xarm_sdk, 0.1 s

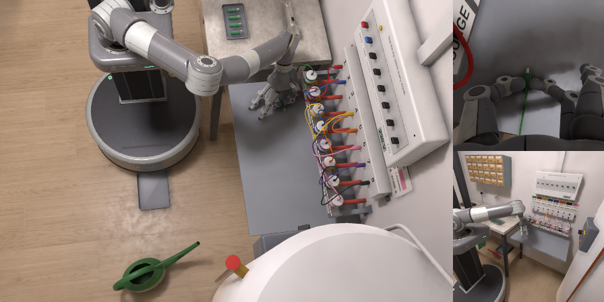R 274 590 8, 46 4 -89, 26 -96 9, 6, tips 0 -18 158, 30 105 171, 0 12 160, -30 118 162. Base. Camera 955 191 1597, -30 9 -95, 11 99 6
arm.set_servo_cartesian([273.8, 589.7, 7.7, 174.3, -26.8, 18.0])
arm.set_gripper_position(35)
arm.move_thumb(0.0, -17.8, 157.8)
arm.move_index(30.3, 105.3, 171.3)
arm.move_middle(0.0, 11.8, 159.8)
arm.move_ring(-30.3, 118.1, 162.3)
base.move(0.0, 0.0, 0.0)

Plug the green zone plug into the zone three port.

arm.set_servo_cartesian([274.6, 589.3, 5.5, 174.9, -26.9, 17.7])
arm.set_gripper_position(0)
arm.move_thumb(0.0, 1.3, 146.0)
arm.move_index(30.3, 99.3, 174.9)
arm.move_middle(0.0, -16.9, 138.1)
arm.move_ring(-30.3, 110.6, 167.9)
